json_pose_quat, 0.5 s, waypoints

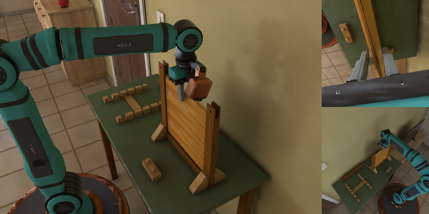R 569 89 1013, -1 0 -100, 91 41 -1, 28. Base. Camera 464 -731 1585, 1 80 -60, 100 -6 -5
{"arm": {"position": [0.569, 0.089, 1.013], "rotation": [0.001, -0.541, -0.841, 0.004], "gripper": 0.028}, "base": [0.000, 0.000, 0.000]}

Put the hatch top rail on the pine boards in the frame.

{"arm": {"position": [0.568, 0.090, 1.021], "rotation": [0.001, -0.541, -0.841, 0.003]}}
